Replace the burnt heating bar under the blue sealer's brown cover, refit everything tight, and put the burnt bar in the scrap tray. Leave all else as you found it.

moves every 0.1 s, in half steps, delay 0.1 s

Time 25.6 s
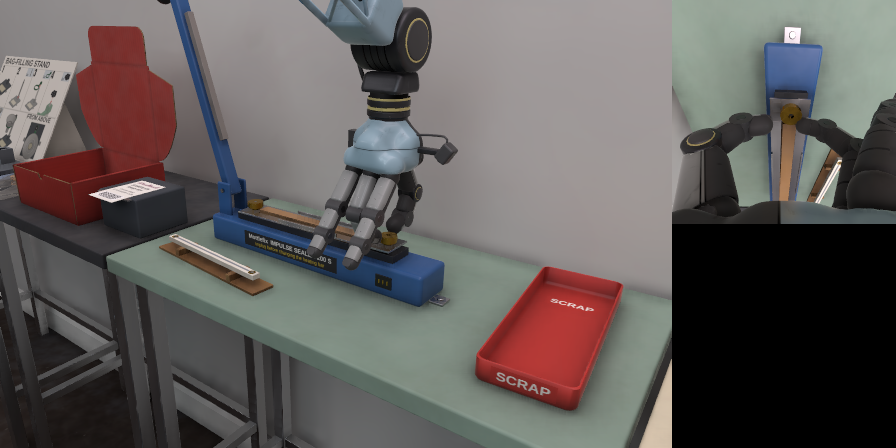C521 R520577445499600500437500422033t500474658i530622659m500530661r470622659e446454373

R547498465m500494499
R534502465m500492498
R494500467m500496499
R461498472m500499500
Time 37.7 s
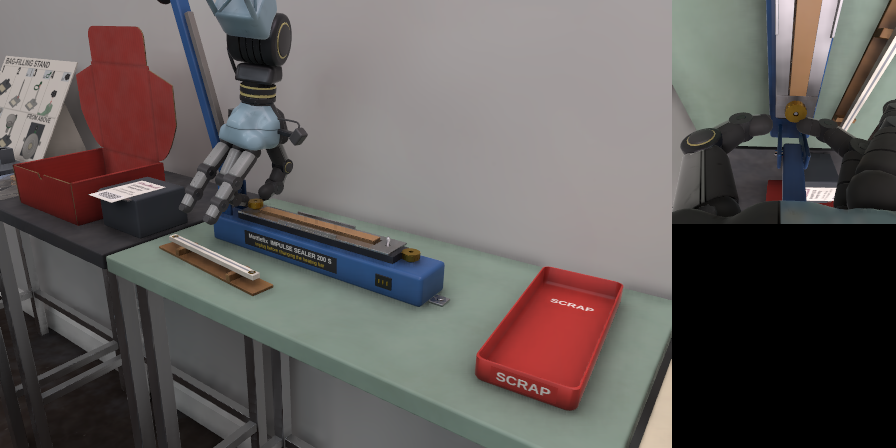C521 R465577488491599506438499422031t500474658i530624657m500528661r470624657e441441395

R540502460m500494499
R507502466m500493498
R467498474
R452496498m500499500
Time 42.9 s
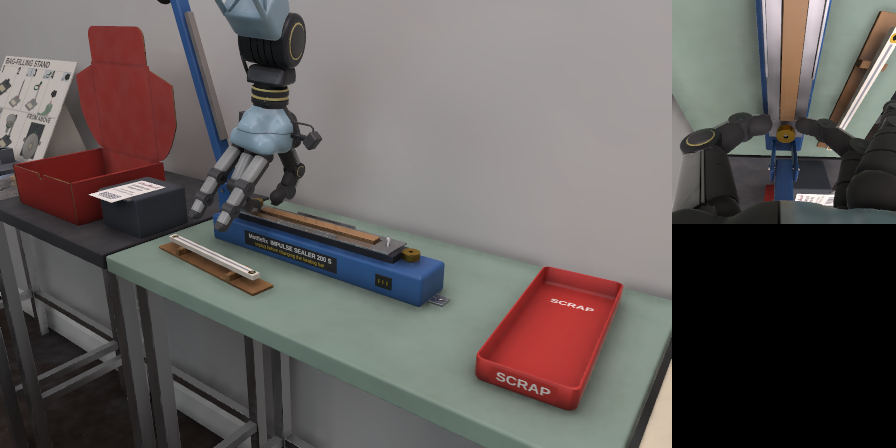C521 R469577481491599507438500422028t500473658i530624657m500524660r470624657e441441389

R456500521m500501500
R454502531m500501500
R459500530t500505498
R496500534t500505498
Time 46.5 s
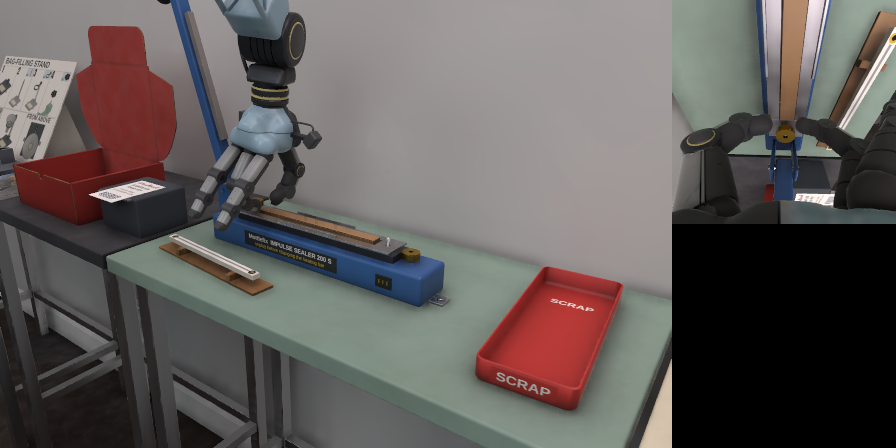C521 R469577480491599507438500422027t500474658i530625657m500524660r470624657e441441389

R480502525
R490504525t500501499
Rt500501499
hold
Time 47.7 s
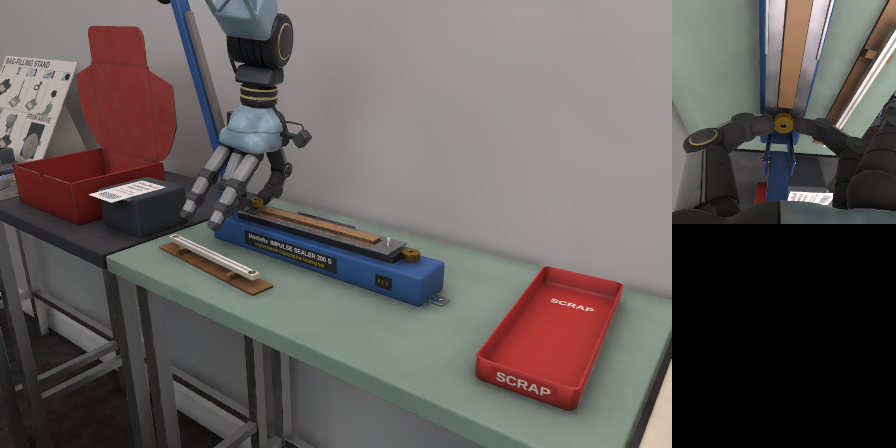C521 R465578484491599505446500416021t500476658i530624658m500520660r470624657e441441390

R500498500500464500500i500493506m500490495r500493506
R500494500500462500500t500507497i500492506m500490495r500492506
R500488500500464500500i500492506r500492506
R500480500500472500500i500492506r500492506
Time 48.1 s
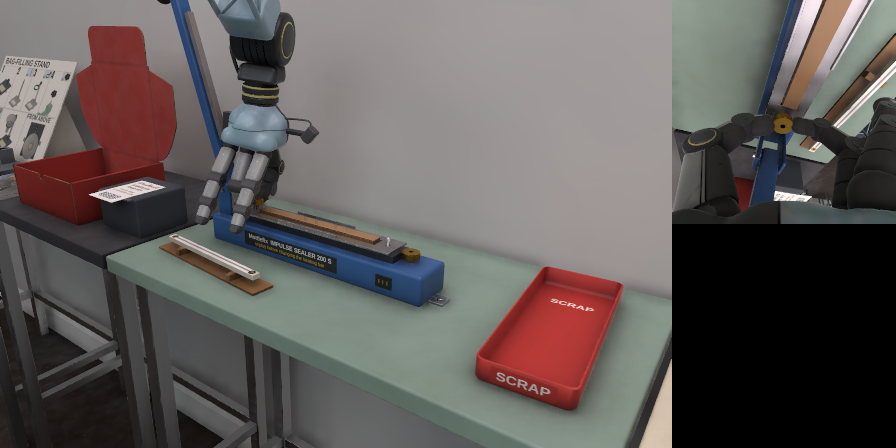C521 R465576484490599503471500404019t500477657i530614665m500519659r470615665e443444389

R502472497501484498500i500492505r500492505
R515466486503494495500i500492505r500492505
R531464470505504489500i500492505r500492505
R551470452509510484500i500492505r500492505
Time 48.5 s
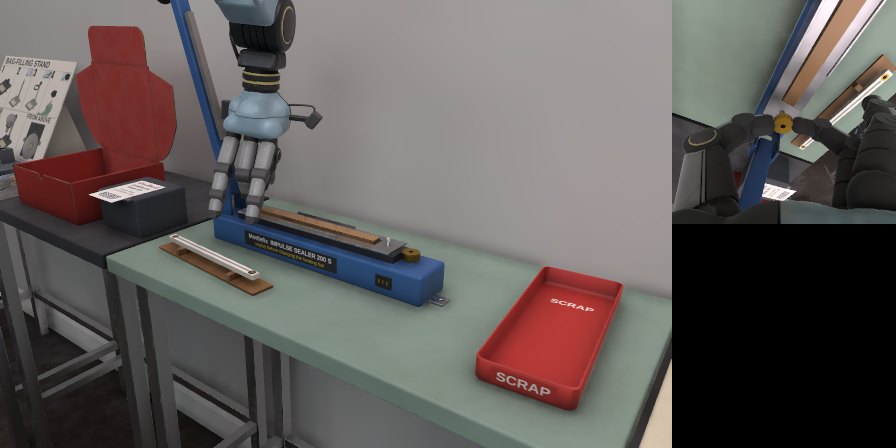C521 R467571482492600504478502403019t500477657i530606671m500519659r470606670e441442386

R566478441512514479500i500493504r500492504
R574486433514514476500
R578488430513514475500
R580492429511516478500r500496501
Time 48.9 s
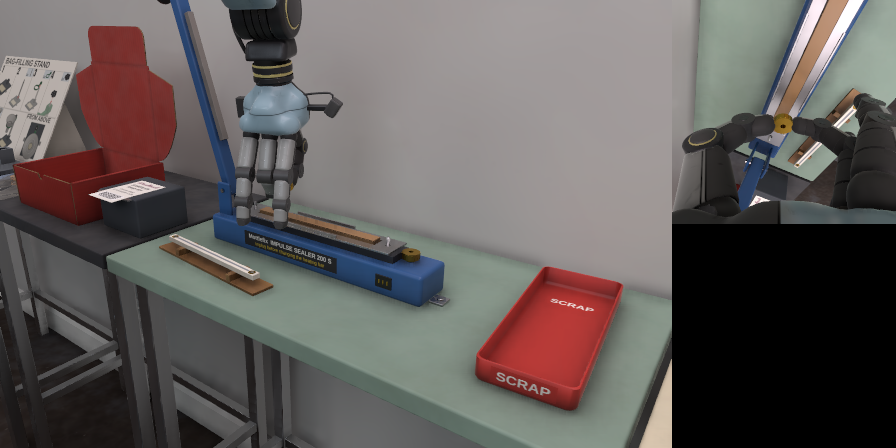C521 R484566468511599513469516406019t500477657i530598675m500519659r470597675e434433373

R581494430509516484500e483494454
R582498428504516491500e496510458
R584500429501516498500
R584502432497516508500
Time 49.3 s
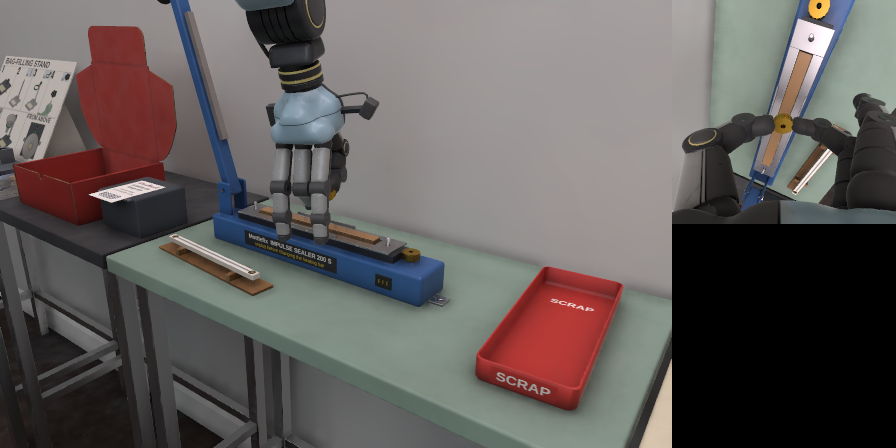C521 R499566455519597515461522410019t500477657i530598675m500519659r470594676e432433366

R584506432494516515500
R584510432494516523500t500505498i500499500m500491496
R582514436493516527500t500503499i500498500m500495498r500500501
R579524440493514527500m500496498
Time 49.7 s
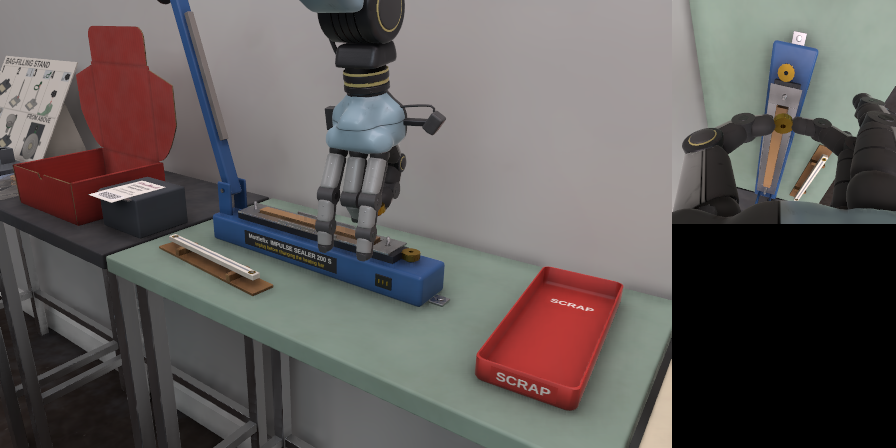C521 R519568438505599510447511416019t500477657i530597676m500519660r470594676e440449360

R568534448493512524500i500499500m500494498r500501500
R549548461496508517500t500504498m500493497
R531556477496504509500t500505498i500499501m500492496
R512552489498502503500m500491496
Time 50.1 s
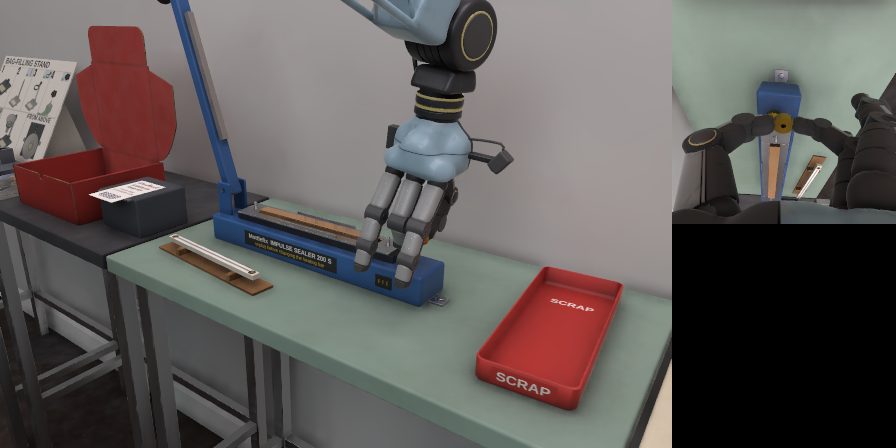C521 R530577430491599507441500419020t500477657i530596676m500520660r470595676e448465363

R504540498t500506498m500490496
R500520500r500499500
R499506502
hold
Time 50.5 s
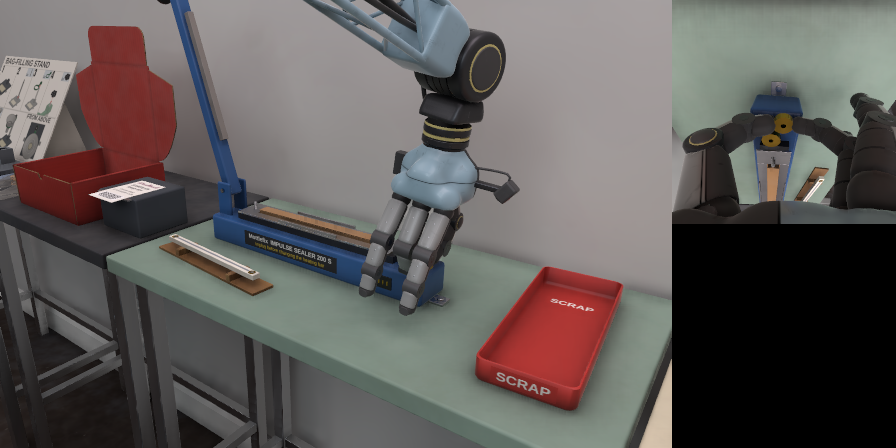C521 R530582429491599506441500419019t500477658i530595676m500519660r470594676e449468364

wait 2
Rt500503499m500495498
Rt500499500m500499500
Rm500501500
Rt500499500
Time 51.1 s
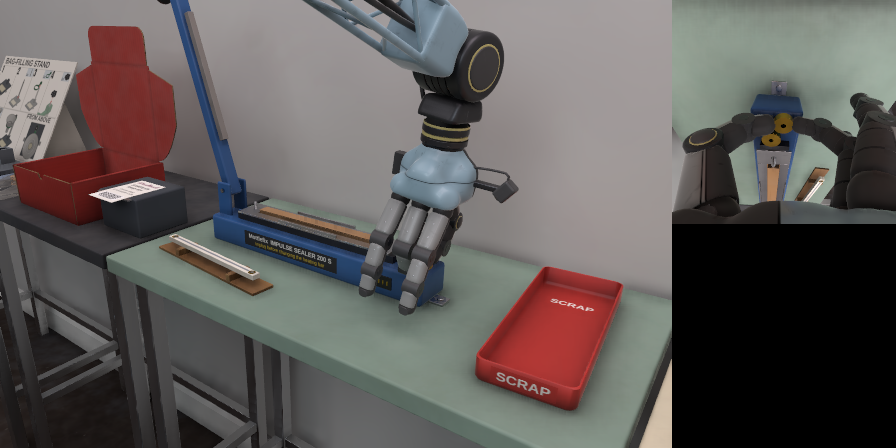C521 R530582429491599506441500419021t500476658i530595676m500520661r470594676e449468364

Rt500499500m500501500
Rt500499500
Rt500495500i500502499m500505500r500502499
Rt500493500i500515492m500507499r500514493
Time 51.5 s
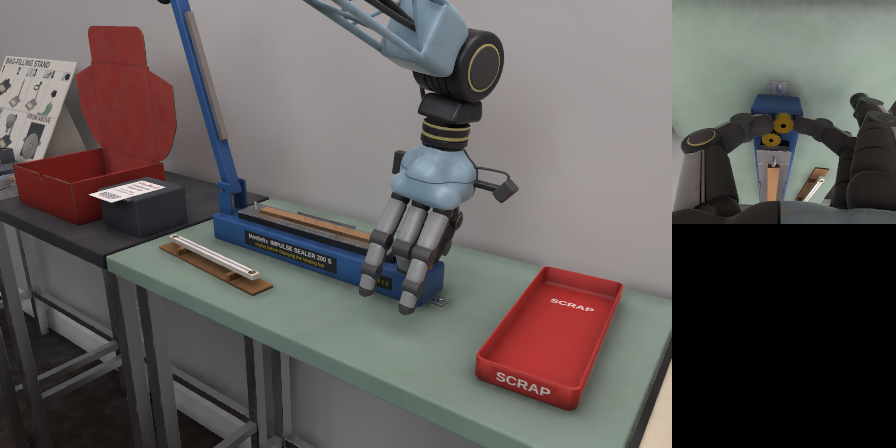C521 R530582430491599506441500419023t500475658i530595676m500522661r470594676e449468364

Rt500495500i500522487m500506499r500517491
Rt500498500i500522486m500502500r500521488
Ri500514490r500518488
Rt500501500i500509493r500513490
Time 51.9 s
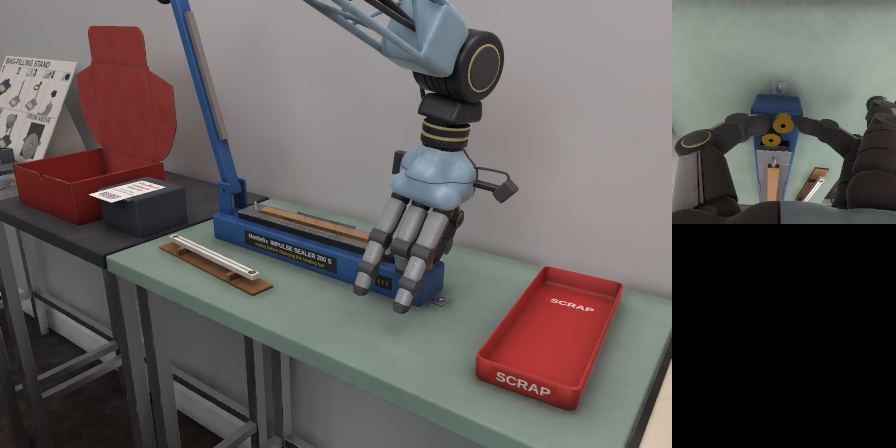C521 R530582429491599506441500419034t500470658i530617663m500527660r470615665e449468364

R500488500i500505495
R500470500r500504496
R500456500i500504496r500504496
R498456499i500505496
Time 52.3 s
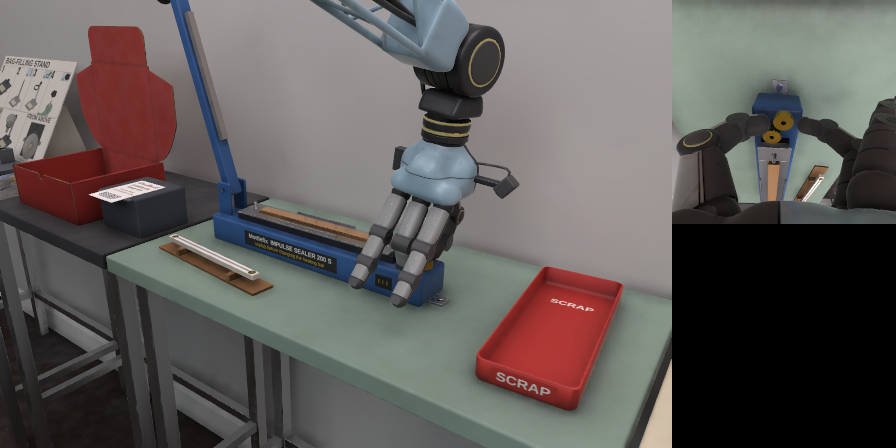C521 R530579430491599506441500419033t500471658i530620661m500527660r470621660e448465364

R500468500r500505496
hold
Rr500503497
hold
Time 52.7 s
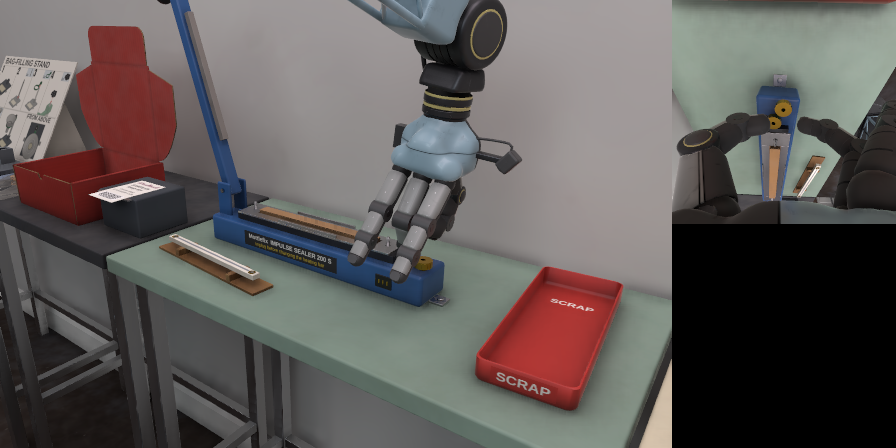C521 R530573429491599506441500419033t500471658i530625657m500527660r470625657e447463364

hold
Rt500498503i500498501m500503502r500498501
Rt500486513i500490508m500516513r500491508
Rt500464520i500479515m500539519r500479515
Rt500445516i500472518m500549516r500471518
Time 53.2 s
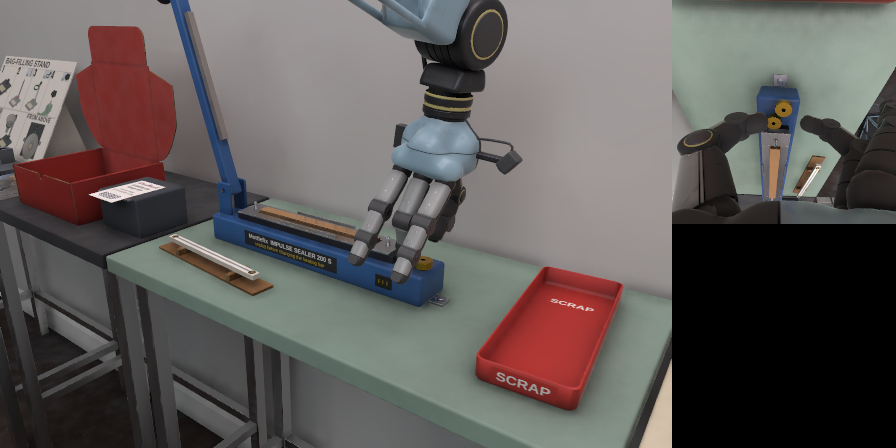C521 R530573429491599506441500419062t500458670i530616664m500544673r470617664e447463364

Rt500452507i500475514m500542506r500474514
Rt500469499
Rt500486497m500514498
Rt500494498
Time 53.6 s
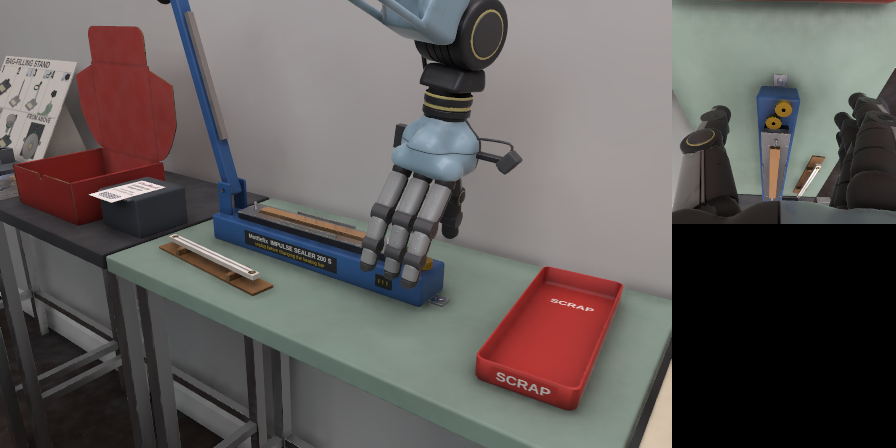C521 R530573429491599506441500419150t500411677i530592677m500584680r470592677e447463364

Rm500504499r500499501
R497492500t500502499i500496500m500496499r500495500
R497482500t500506500i500492501m500492500r500492501
R499474502t500509500i500490500m500490500r500490500
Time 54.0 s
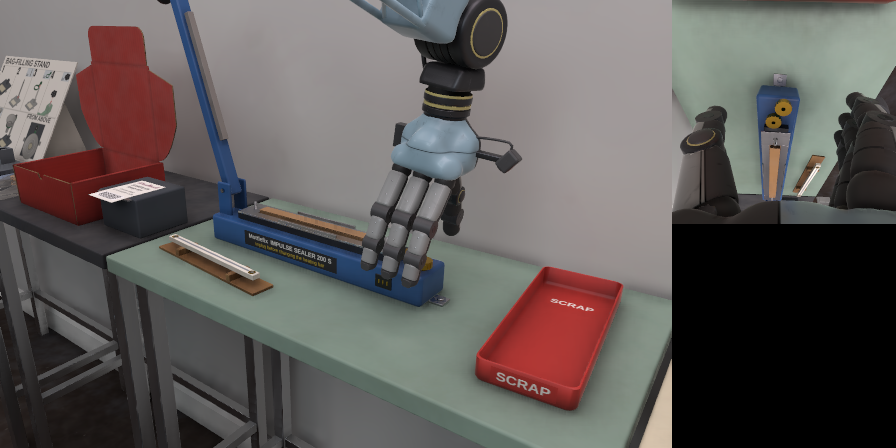C521 R530572430491599506441500419151t500411676i530587678m500585679r470586678e447462363

R498474503500500497500t500510500i500490500m500490500r500490500
R488480511500500493500t500510499i500490499m500490499r500489499
R472486522501502488500t500508499i500490499m500490499r500489499
R461490531503502482500t500507500i500489500m500490500r500489500
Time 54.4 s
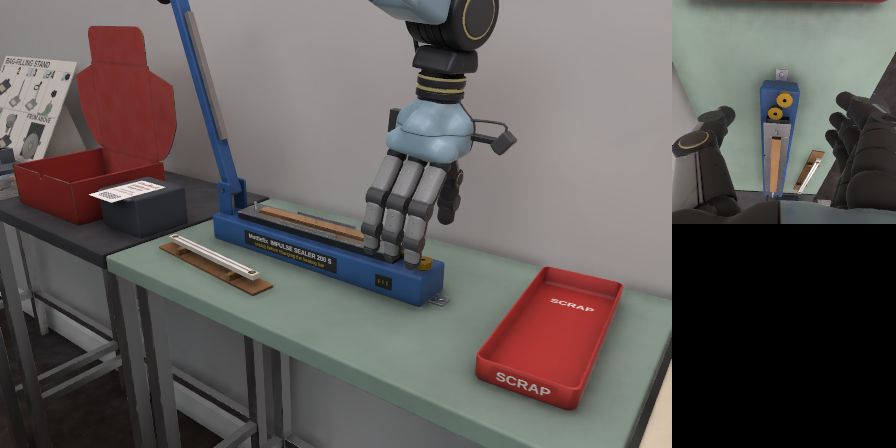C521 R529568431495600506441502419129t500421676i530575678m500574678r470574678e445458363

R456494535504502481500t500506500i500489500m500490500r500490500
R452494537504500481500t500507500i500489500m500489500r500489500
R451494539503500482500t500508500i500489500m500488500r500489500
R451494539502502484500t500509499i500489500m500488500r500488500
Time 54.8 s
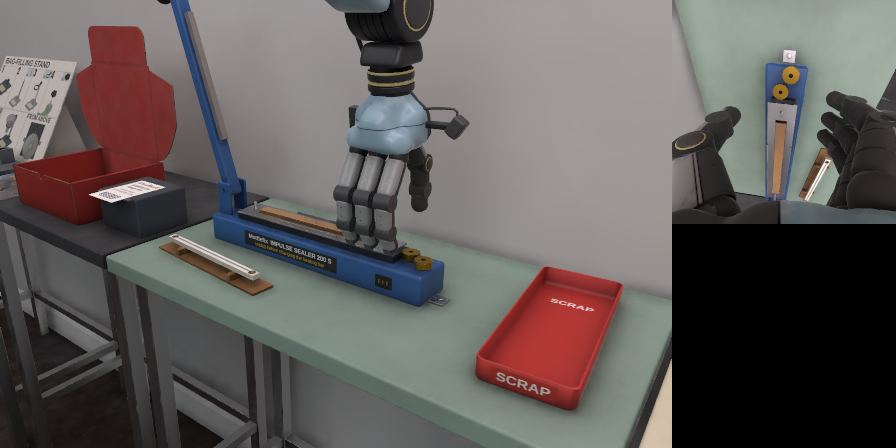C521 R518566440510599509441513420106t500430676i530560678m500559678r470560678e438444362

R454494538501502488500t500509499i500488500m500488500r500488500
R454498538t500510500i500488500m500489500r500488500
R454500541t500510500i500489500m500490500r500490500
R454502541498502503500t500511500i500495500m500495500r500495500
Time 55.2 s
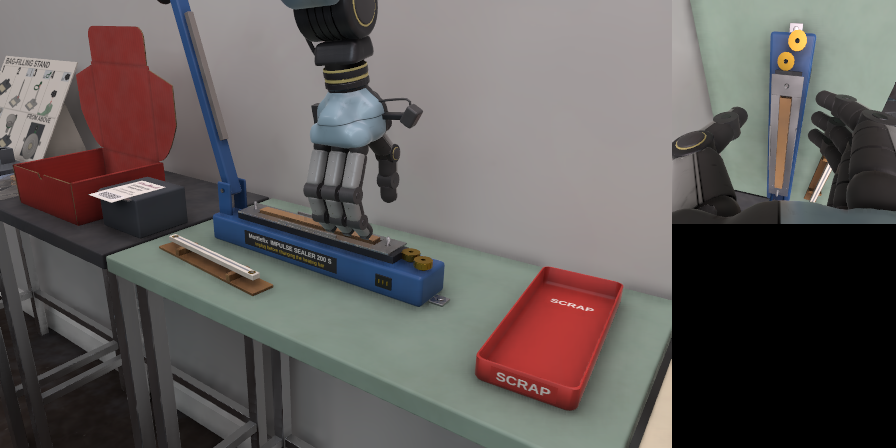C521 R510566447516598509441517421086t500439676i530548678m500547678r470547678e435437365

R455502539494502508500t500510500i500496500m500496500r500496500
R458504539494502513500t500510500
R461508538492500514500t500501500i500499500m500499500r500499500
R462510537492500514500t500503500i500497500m500497500r500497500
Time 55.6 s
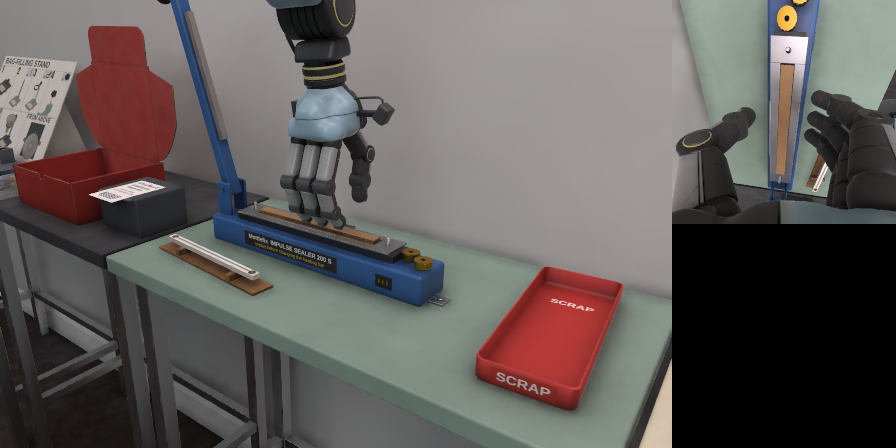C521 R499567456509600504439509421069t500450676i530543678m500543678r470543678e436436373

R463514535494502513500i500499500m500499500r500499500
R468522529495502511500t500505500
R477528518496500509500t500505500
R489528512t500501500i500499500
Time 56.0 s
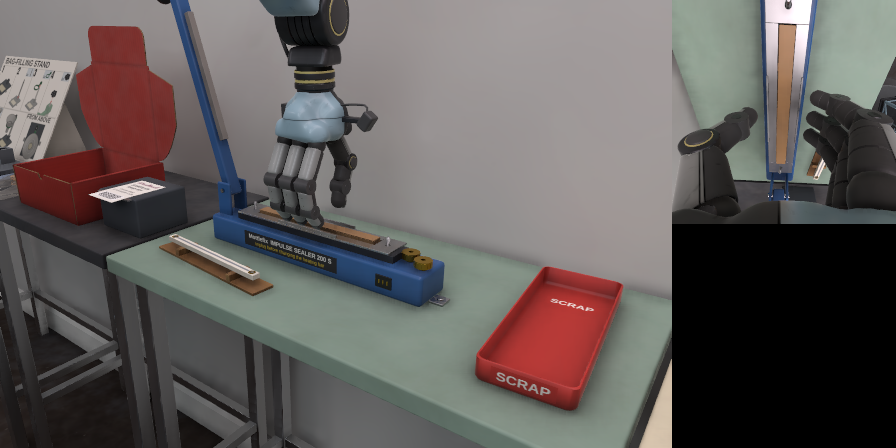C521 R493571462501600500438501421065t500453676i530542678m500542678r470541678e439439380

R498524503t500505500i500497500m500497500r500498500
R499520502t500501500i500499500m500501500r500501500
R500518500t500502500i500501500m500501500
R500514500r500501500
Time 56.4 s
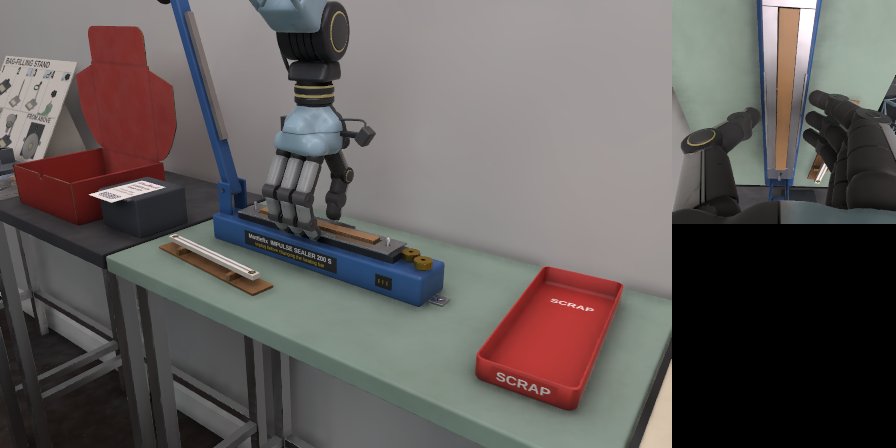C521 R492575462500600500438500421063t500455676i530541678m500541678r470541678e441442380

Ri500501500
hold
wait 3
Rt500504500i500497500m500496500r500497500
Rt500505500i500495500m500495500r500495500
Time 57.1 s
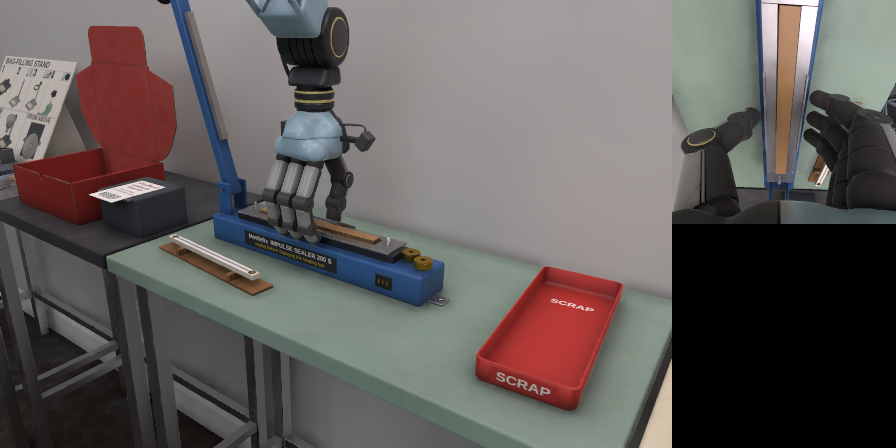C521 R492577462500600500438500421063t500456676i530542678m500542678r470541678e441443381

Rt500505500m500495500
Rt500505500i500495500m500495500r500495500
Rt500505500i500495500m500495500r500495500
Rt500505500i500495500m500495500r500495500
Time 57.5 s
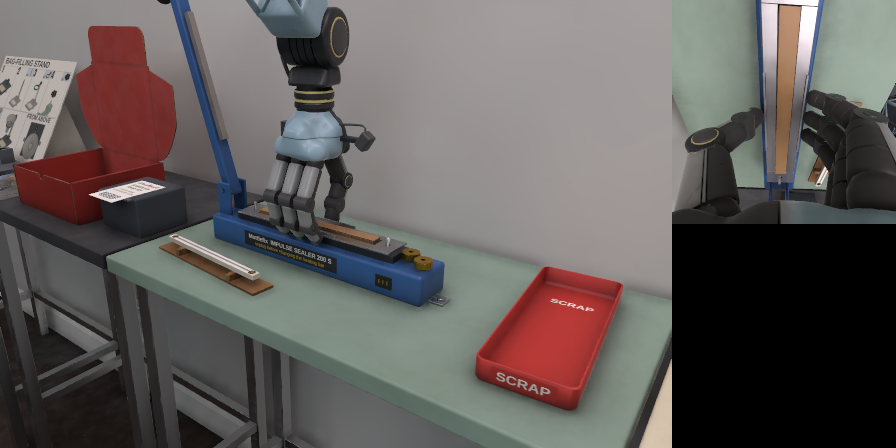C521 R492577462500600500438500421051t500461676i530536678m500535678r470536678e441443381

Rt500502500i500495500m500495500r500495500
Rt500503500i500499500m500499500r500499500
Rt500508498i500498499m500497499r500498499
Rt500513497i500496499m500495499r500496499
R500490500t500513497i500495499r500495499
R498470499t500513497i500493499m500493499r500493499
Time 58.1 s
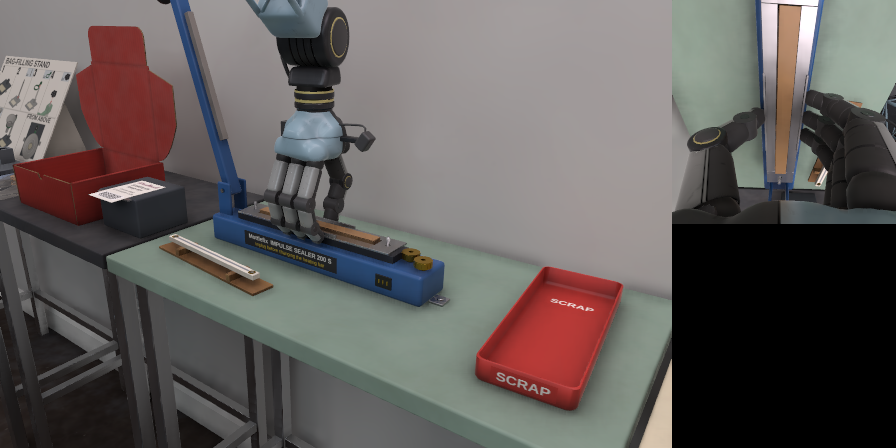C521 R492577462500600500438500421048t500463676i530534678m500534678r470534678e441443381

R504454491503500500500m500492498
R517448475506500495500
R535458451511500491500
R550470430518498488500
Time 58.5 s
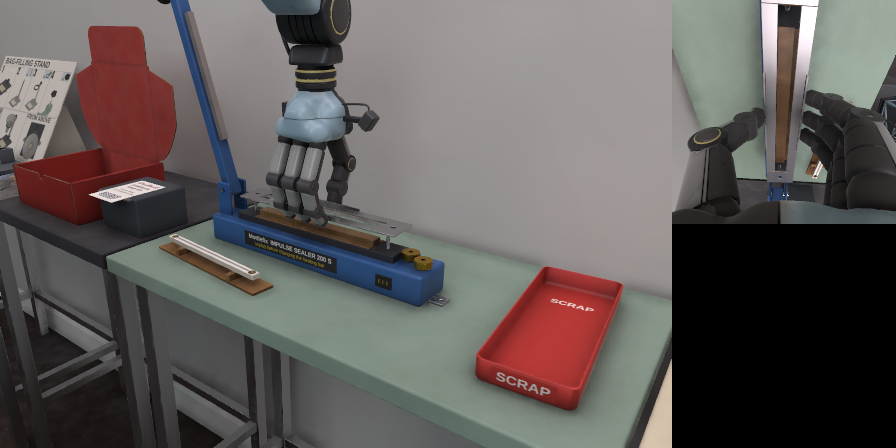C521 R495568459503600503438504421047t500463676i530534678m500534678r470534678e438438377

R560482415522498486500
R567490408524498483500
R567492408522498483500
R567494408516498487500
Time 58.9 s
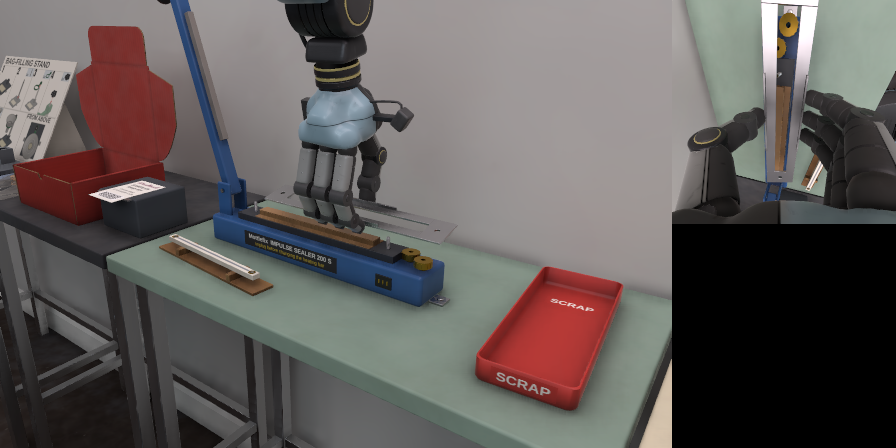C521 R508564442513597518441523422047t500463676i530534678m500534678r470534678e433437358

R569494409511498491500
R569498409505498496500
R569500412497498500500
R569502412491498506500
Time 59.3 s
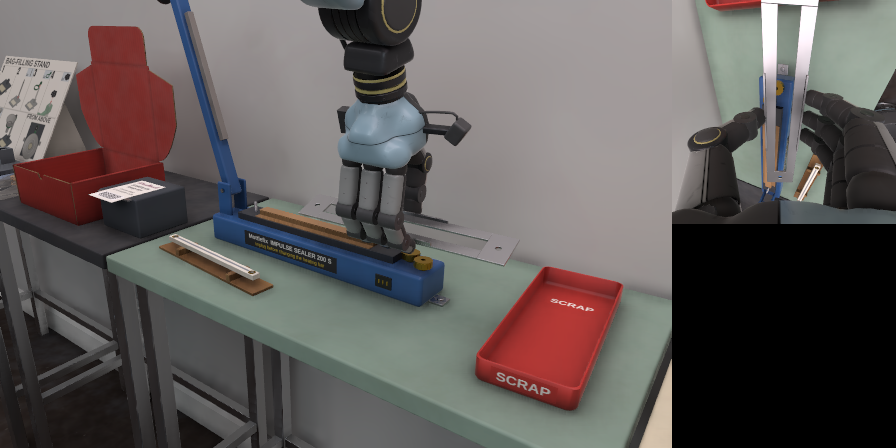C521 R524563420517596524444529423047t500463676i530534678m500534678r470534678e430448339

R570506415486498510500
R570506415482498512500
R570510417479498512500
R565514421478498514500
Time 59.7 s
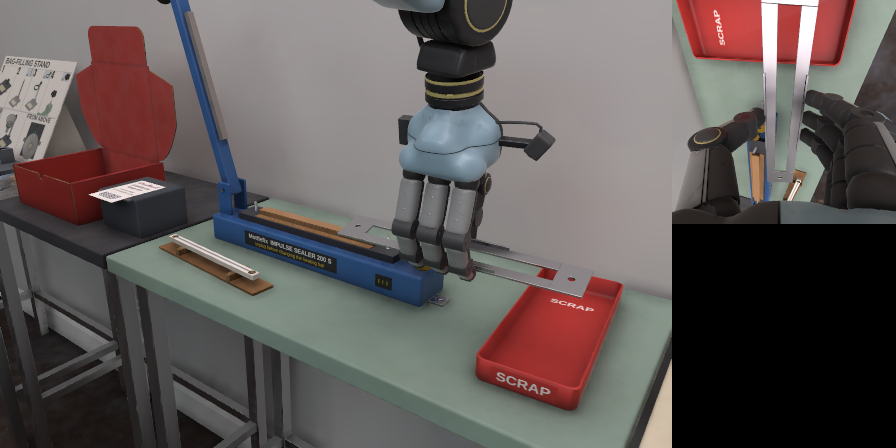C521 R537564404510598515443518420047t500463676i530534678m500534678r470534678e434455340

R558524431479500512500
R548534443481500509500
R535542461485500507500
R519544477
